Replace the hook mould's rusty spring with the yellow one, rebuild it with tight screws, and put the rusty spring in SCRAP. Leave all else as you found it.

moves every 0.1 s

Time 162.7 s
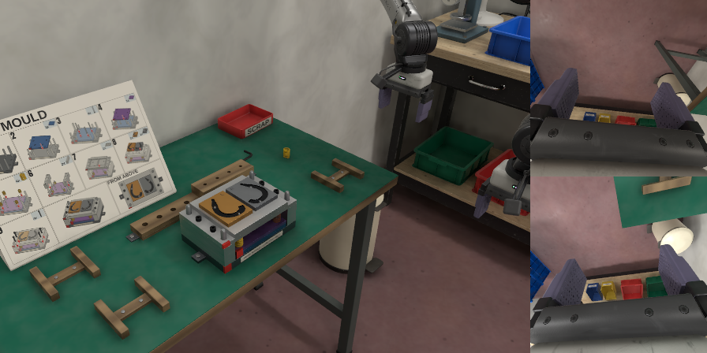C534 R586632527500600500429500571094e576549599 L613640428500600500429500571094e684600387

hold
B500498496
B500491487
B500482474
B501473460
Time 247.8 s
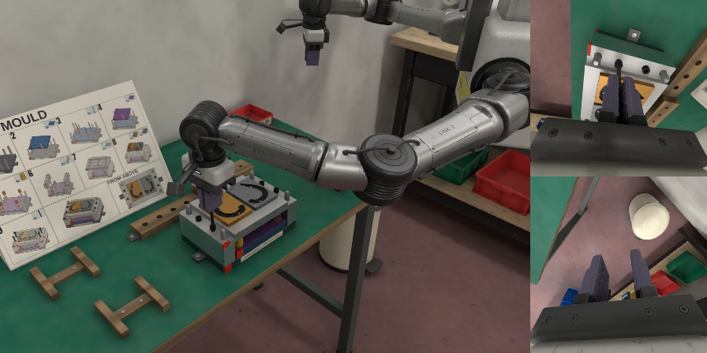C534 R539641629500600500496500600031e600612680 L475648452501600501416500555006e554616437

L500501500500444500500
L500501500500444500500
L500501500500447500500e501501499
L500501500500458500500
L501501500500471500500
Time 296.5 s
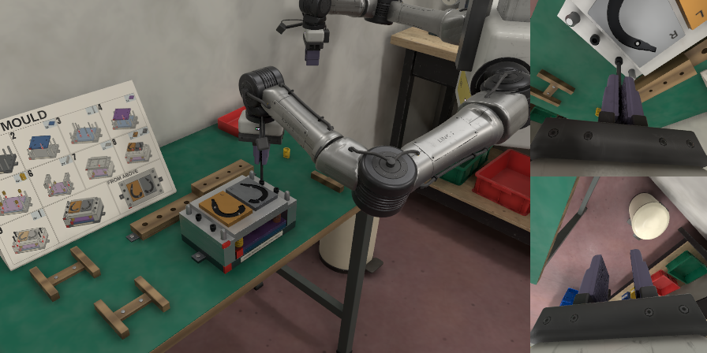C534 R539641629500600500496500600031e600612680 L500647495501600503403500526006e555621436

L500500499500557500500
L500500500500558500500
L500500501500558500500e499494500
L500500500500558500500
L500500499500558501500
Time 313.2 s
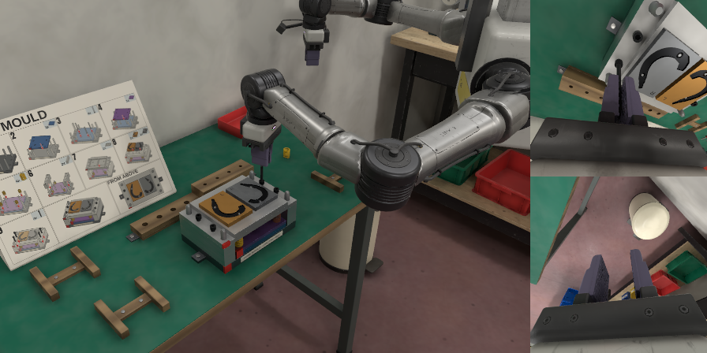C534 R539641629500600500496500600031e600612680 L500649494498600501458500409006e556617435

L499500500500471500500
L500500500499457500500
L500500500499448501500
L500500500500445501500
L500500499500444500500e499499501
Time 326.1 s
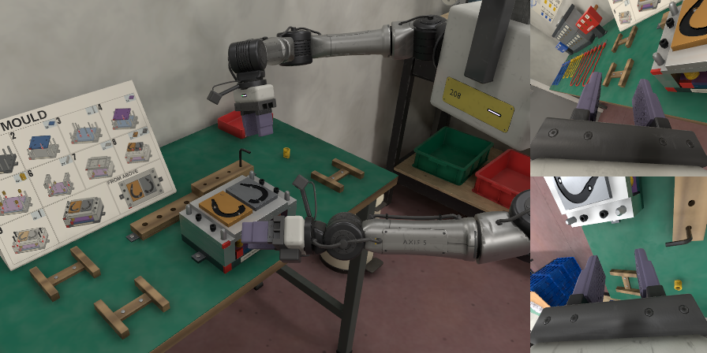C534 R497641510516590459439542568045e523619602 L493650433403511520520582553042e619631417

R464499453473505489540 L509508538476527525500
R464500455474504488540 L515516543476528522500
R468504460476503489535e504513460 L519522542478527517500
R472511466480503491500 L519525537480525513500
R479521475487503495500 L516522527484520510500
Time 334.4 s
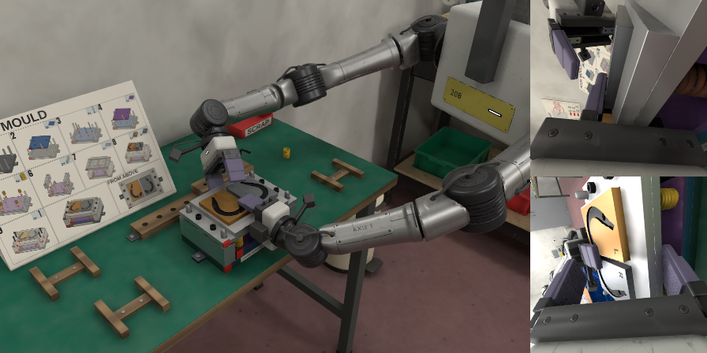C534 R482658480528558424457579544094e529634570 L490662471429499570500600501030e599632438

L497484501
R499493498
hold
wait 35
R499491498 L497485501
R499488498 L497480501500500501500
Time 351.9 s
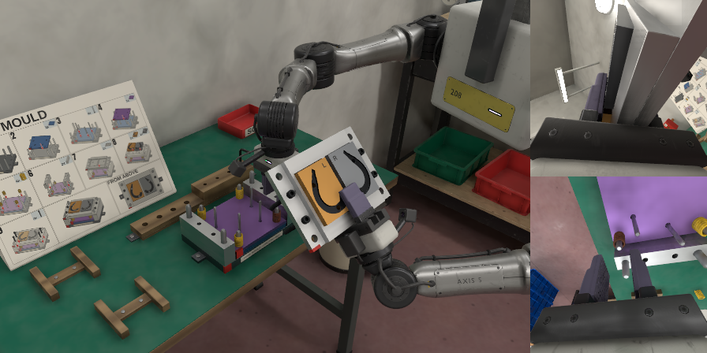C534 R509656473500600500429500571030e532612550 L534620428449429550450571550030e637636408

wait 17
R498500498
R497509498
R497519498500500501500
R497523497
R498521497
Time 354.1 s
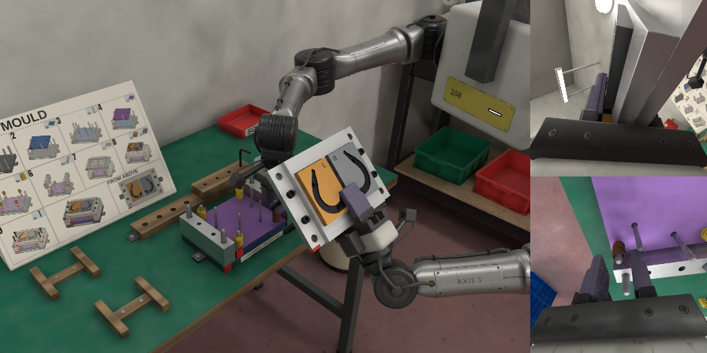C534 R509664472500600500429500571030e533616550 L534620428449430550450571550030e637636408

R497519498
R497516498
R497509498
R498502498
hold
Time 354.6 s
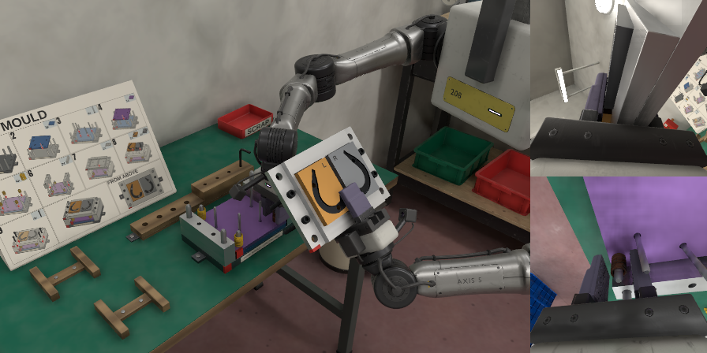C534 R509671473500600500429500571030e534620550 L534620428449430550450571550030e637636408

R497498498500500500470
R497498498
hold
hold
hold
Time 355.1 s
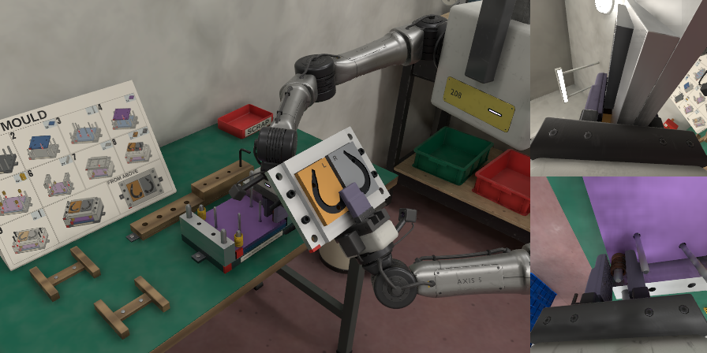C534 R508671473500600500429500571019e534620550 L534620428449430550450571550030e637636408

hold
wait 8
R498497497
R498487497
R498477498
R497470498
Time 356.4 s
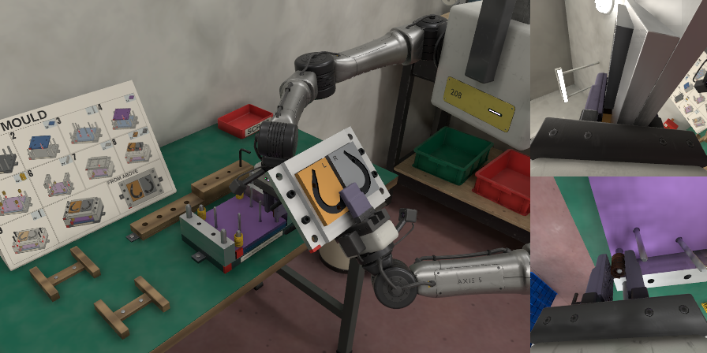C534 R509666472500600500429500571018e533618550 L534620428449430550450571550030e637636408

R497467498
R497458499
R497453504e496474506
R495463520e489479523 Le497498501
R492478538
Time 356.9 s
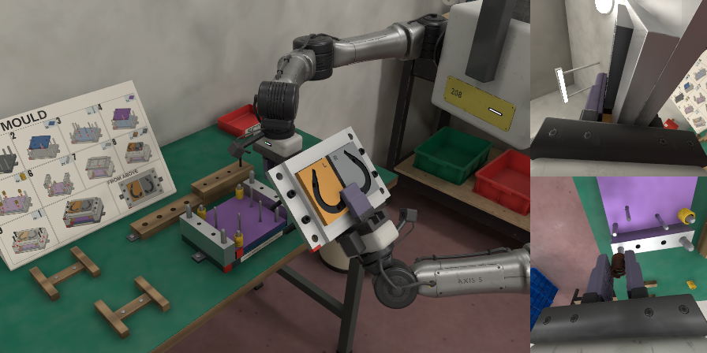C534 R508645476499600500429500571018e530607555 L534620428449429550450571550030e637636408

R490492550
R490498553
R489502553
R489503553e492504556
R489503553e495500554
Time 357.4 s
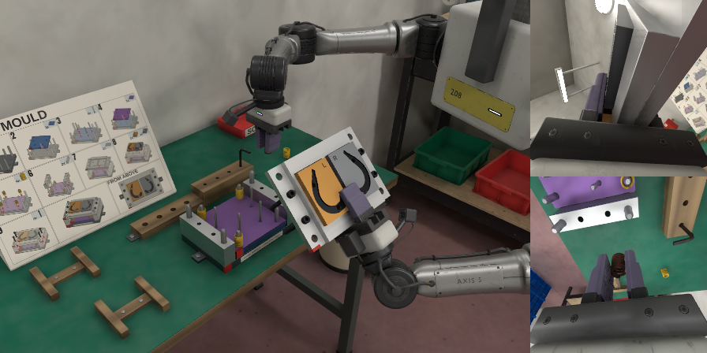C534 R503644506500600500429500571018e523608584 L534620428449430550450571550030e637636408

R490503553
R490503554
R489503553
R489502553
R490502552
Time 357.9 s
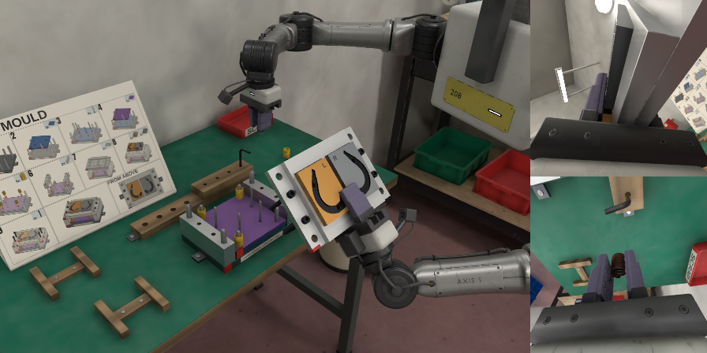C534 R499646536500600500429500571018e524610612 L534620428449429550450571550030e637636408

R490502552
R489503552e515497544
R489505552
R490506552
R490511551
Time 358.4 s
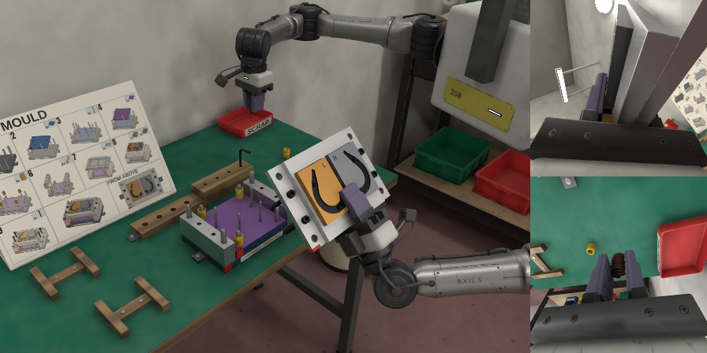C534 R494649566500600500429500571018e533610637 L534620428449429550450571550030e637636408

R490515549
R490519548
R490522547
R491524544
R491522540
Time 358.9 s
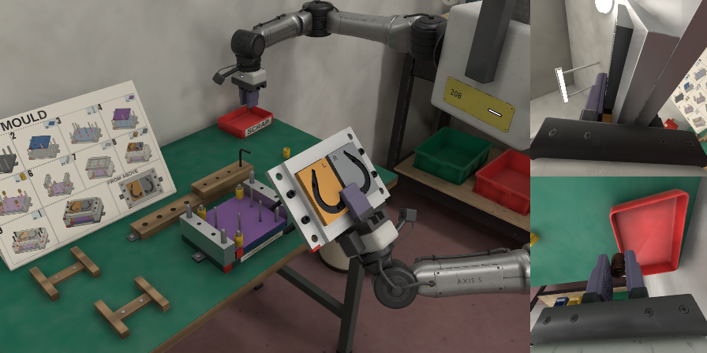C534 R490660593500600500429500571018e544613653 L534620428449429550450571550030e637636408

R492517531
R494511520
R496506509
hold
hold
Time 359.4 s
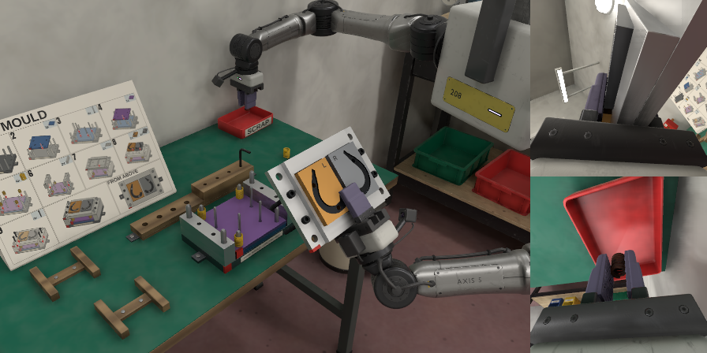C534 R488666604500600500429500571018e548613658 L534620428449429550450571550030e637636408

hold
hold
hold
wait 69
R497510497
R497520497
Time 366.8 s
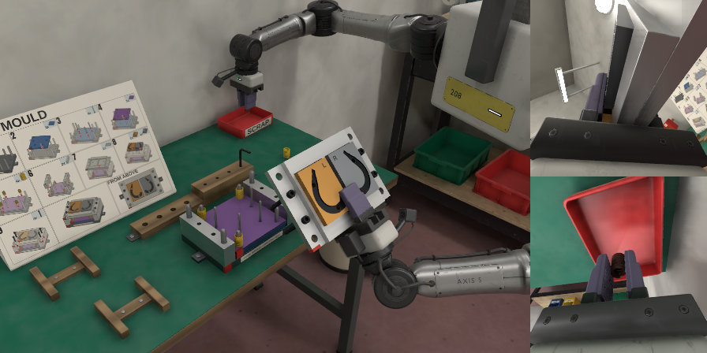C534 R488668604500600500429500571018e548614657 L534620428449429550450571550030e637636408

R498524497
R498522498
R497518498
R497512498e499500499
R497506498
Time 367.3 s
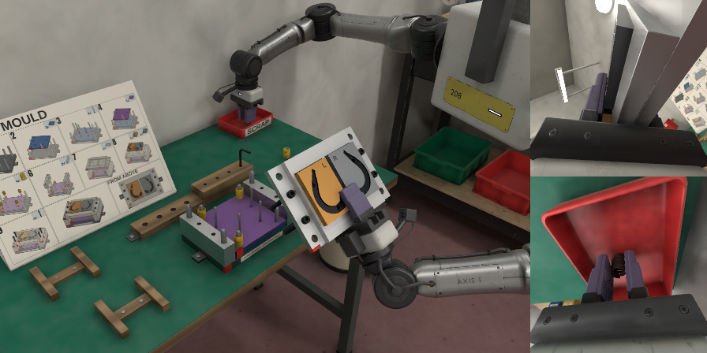C534 R488679604500600500429500571018e547616656 L534620428449429550450571550030e637636408

R497501497
hold
hold
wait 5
R498499498500500501518
hold
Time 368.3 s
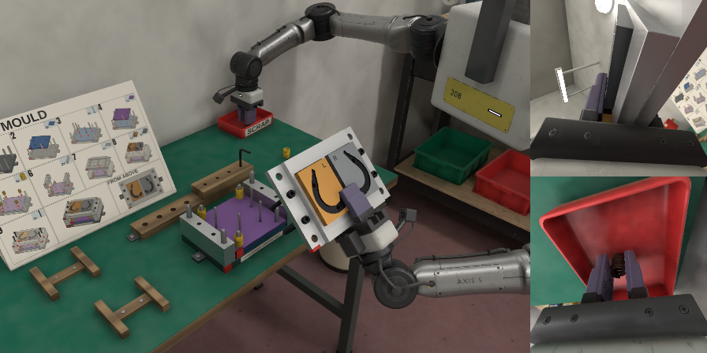C534 R488679603500600500429500571018e547616656 L534620428449429550450571550030e637636408

hold
hold
hold
hold
hold
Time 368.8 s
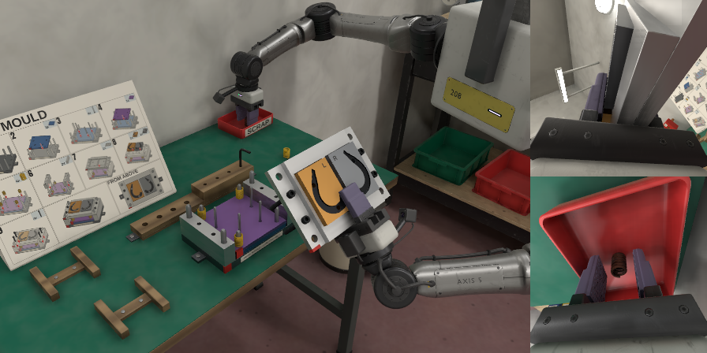C534 R488679603500600500429499571036e547616656 L534620428449429550450571550030e637636408

hold
R497494498
R497484498
R498472497
R499461495
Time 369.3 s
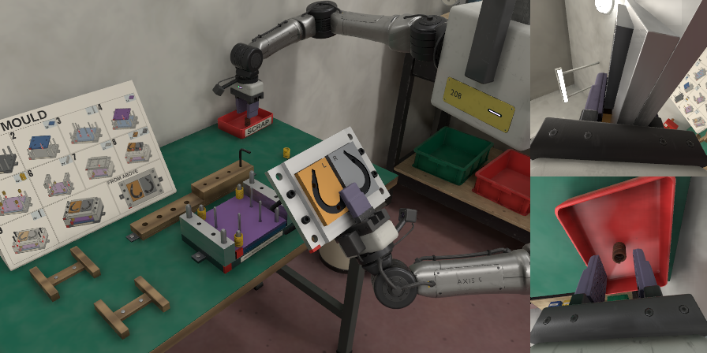C534 R488671603499600500429499571036e548615657 L534620428449429550450571550030e637636408

R504461488
R513472473
R520486461
R524495456
R525499456e488501486
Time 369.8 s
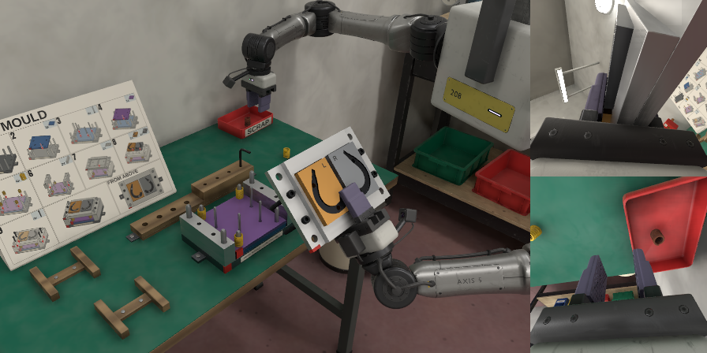C534 R499661587499600500429499571036e545613654 L534620428449430550450571550030e637636408

R524499456e486500483
R524499456e485501481
R524500455e484504478
R523503457e484503477
R521508461e485505476
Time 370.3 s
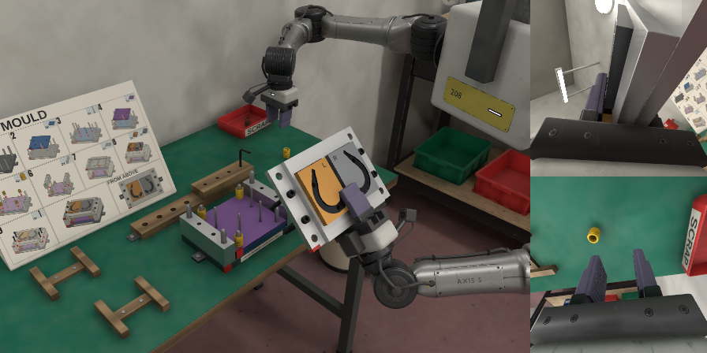C534 R513662564499600500429499571036e537614643 L534620428449429550450571550030e637636408

R517511468
R511512477
R505509486
R500504493
hold
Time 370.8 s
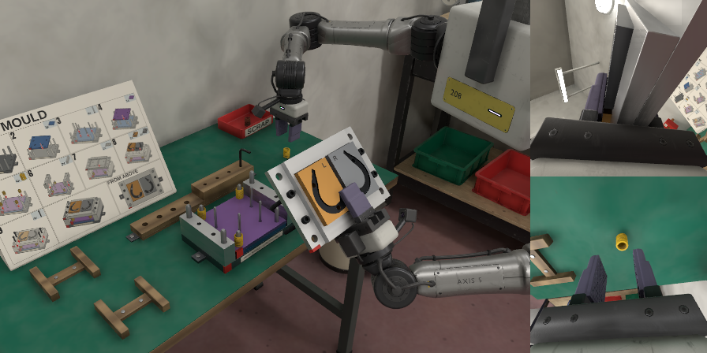C534 R518667556499600500429499571036e533617636 L534620428449429550450571550030e637636408

R498499498
hold
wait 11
R497509499500500500497
R496519501
R496522501
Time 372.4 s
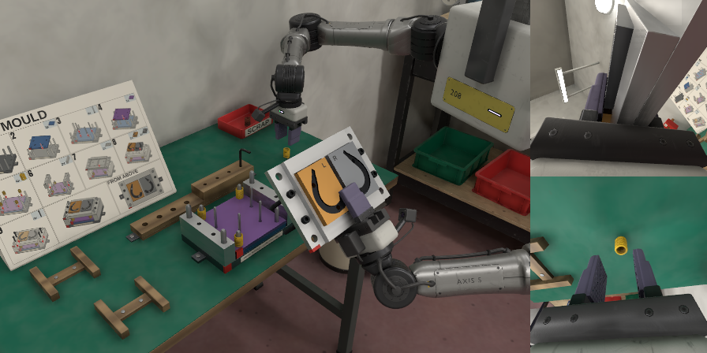C534 R518671557500600500429500571036e533619636 L534620428449429550450571550030e637636408

R496521500
R497519499499500500497
R497515498
R497508498
hold
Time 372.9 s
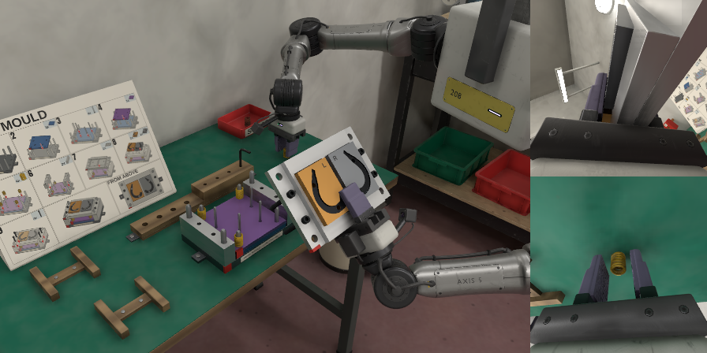C534 R517680558500600500429500571030e534623636 L534620428449429550450571550030e637636408

hold
R498499497500500500470
hold
hold
hold
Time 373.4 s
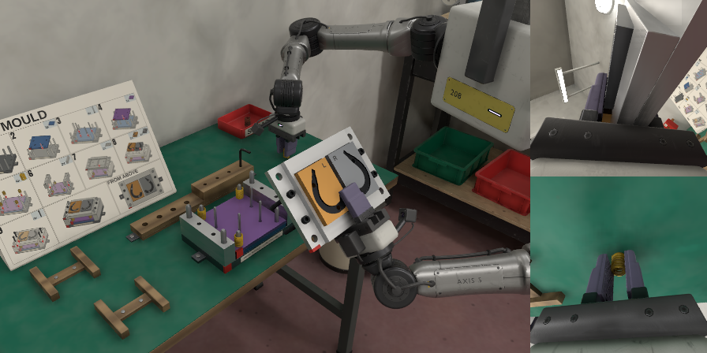C534 R517680557500600500429500571018e534623636 L534620428449429550450571550030e637636408

hold
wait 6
R497487497
R497474495
R497461493
R497453490
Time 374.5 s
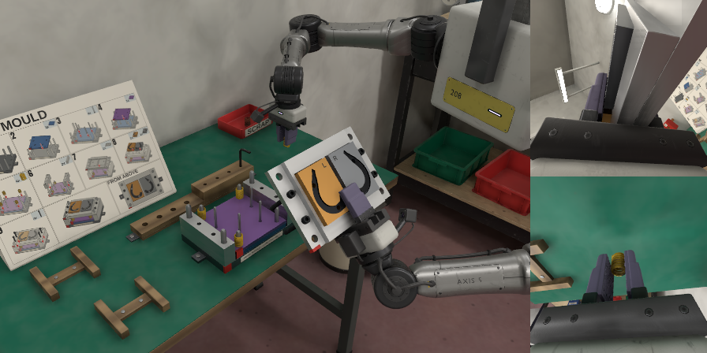C534 R517668556500600500429500571018e533619636 L534620428449429550450571550030e637636408

R497449488e493478490
R496451484
R494457473
R494468461
R493481451
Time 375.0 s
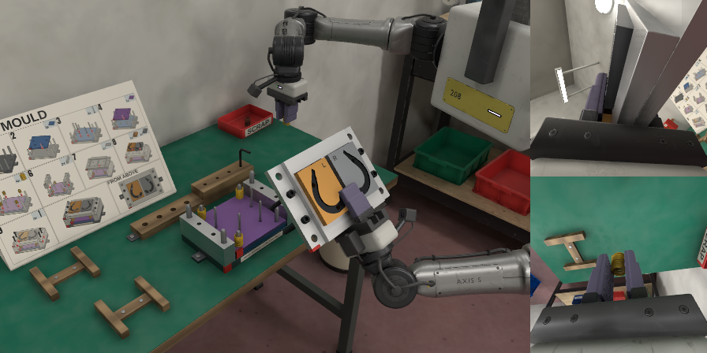C534 R516646542500600500429500571018e528610625 L534620428449429550450571550030e637636408

R492493447
R492498446
R492499446
R492499446
R492499445e498495448
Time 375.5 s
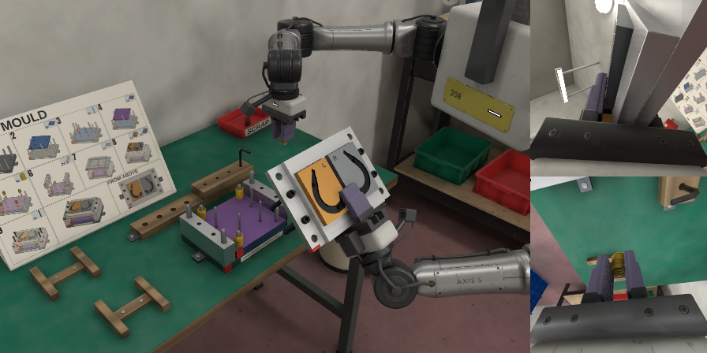C534 R513645514501600500430500571018e522610596 L534620428449430550450571550030e637636408

R492500445
R492500445
R492500446
R492499447
R492500451
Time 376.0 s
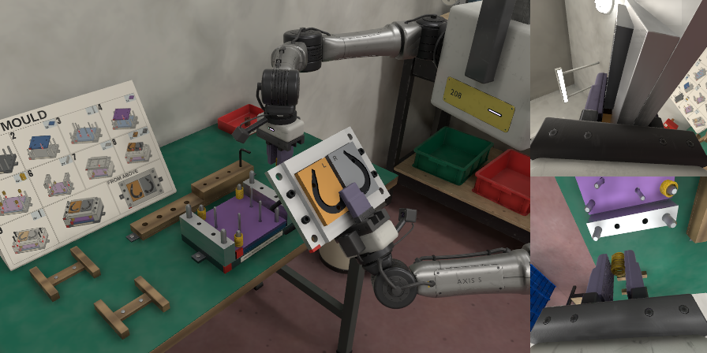C534 R510645485501600501429500571018e526608567 L534620428449430550450571550030e637636408

R493502458
R494507470
R495513479
R495516487
R496515491
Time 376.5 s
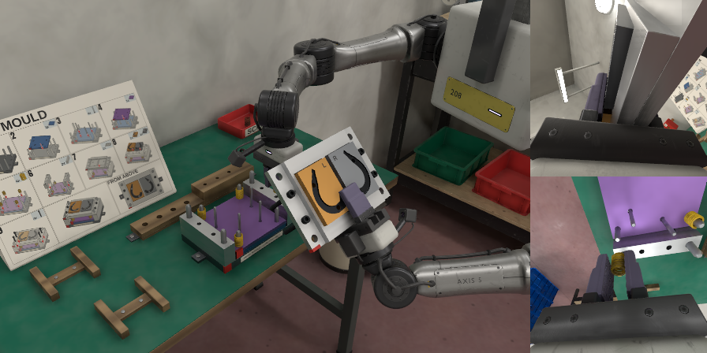C534 R509651473500600500429500571018e532610551 L534620428449430550450571550030e637636408

R497509495
hold
R497498498
hold
hold
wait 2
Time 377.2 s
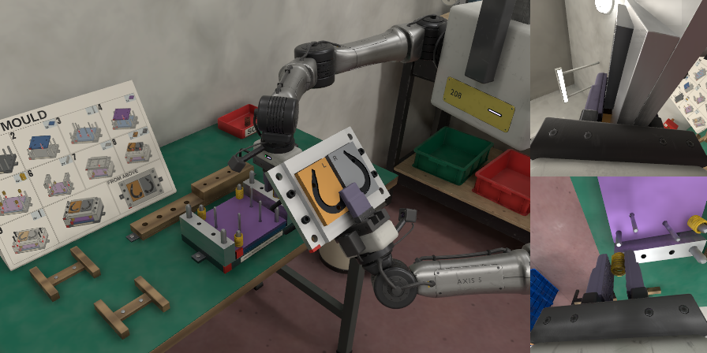C534 R509653473500600500429500571018e533611550 L534620428449429550450571550030e637636408

hold
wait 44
R498507498
R499516498e500507502
R499516498e500506501
R498512498
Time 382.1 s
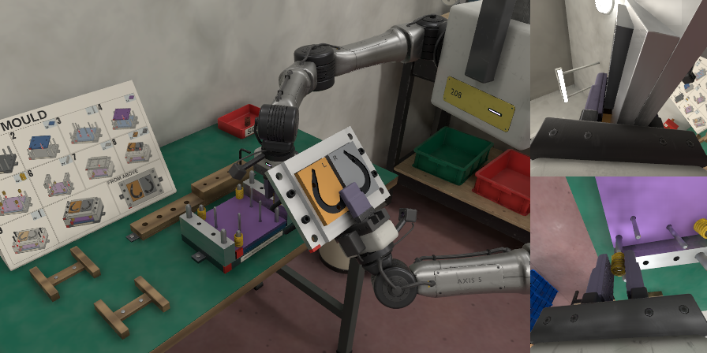C534 R509659473500600500429500571018e533613550 L534620428449429550450571550030e637636408

R498510498
R498510498
R497512497
R498515497
R498515498
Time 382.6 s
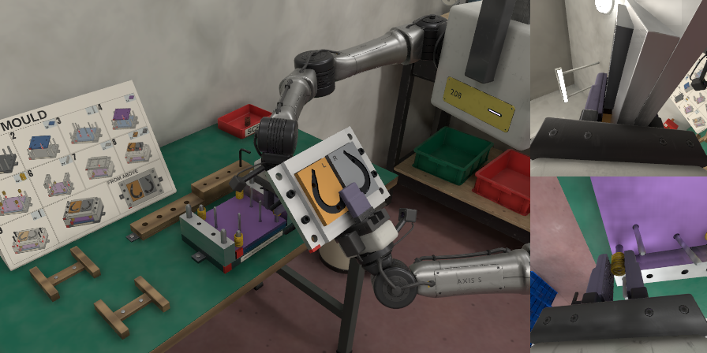C534 R509666473500600500429500571018e533618550 L534620428449429550450571550030e637636408

R498513498
R498507498
hold
hold
hold
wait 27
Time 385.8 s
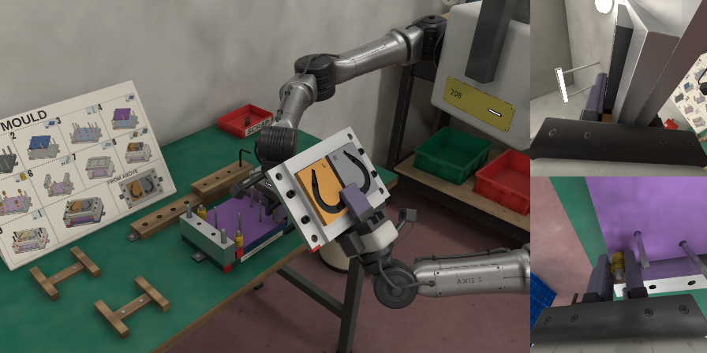C534 R509670473500600500429500571018e533620550 L534620428449429550450571550030e637636408

R498498498500500500512
hold
hold
hold
hold
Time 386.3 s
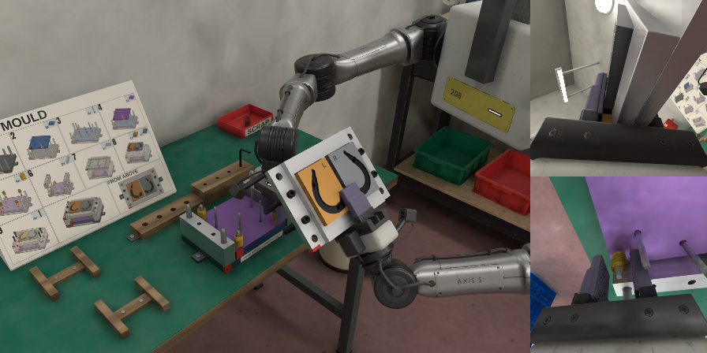C534 R509670473500600500429500571030e533620550 L534620428449429550450571550030e637636408

hold
R497497498
R497489498
R497478498
R498468497498500500503
R498463497496500499512e495481505
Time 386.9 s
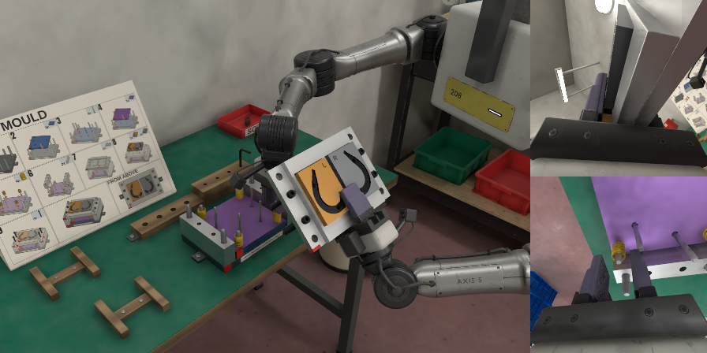C534 R509662473500600499429501571030e532616551 L534620428449429550450571550030e637636408

R498457496492501496500e494480510
R498452496487503494519
R497451498484503493500
R494455501484503493521
R489459505484503493500
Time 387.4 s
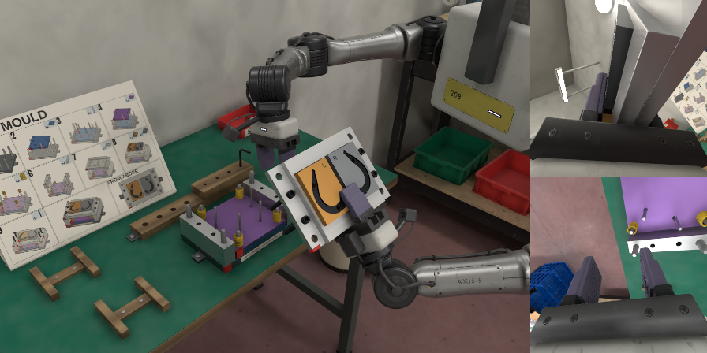C534 R508638473510597476434525571056e528608560 L534620428449429550450571550030e637636408

R486461508484503493512 L496487500
R483464511484503493500 L490487506
R482466513484503493509e493497525 L482488514
R480467514484503493500 L473488523
R479467516484502493509 L466488528
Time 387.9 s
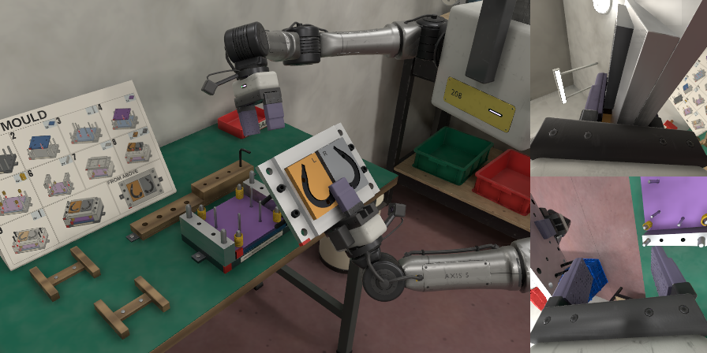C534 R500618479520583448443553563076e524607573 L529621434449429550450571550030e632637411

R479468516485502493500 L463488532
R479467515485503493509 L462487533
R478467512485503493500 L462487534e461499529
R477470509486502493500 L462488534e461496531
R476479498490501496500 L462488534
